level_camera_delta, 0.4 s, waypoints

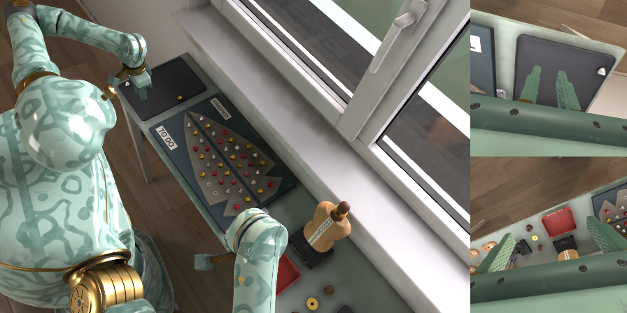R 74 753 168, 0 100 0, -44 0 90, 110. L -245 997 800, 0 100 1, -59 -1 81, 25. Base. Camera 1847, 6 87 49, 100 -7 0

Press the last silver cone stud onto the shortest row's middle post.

R500500500500500500500 L432515585500499501500 B500500500
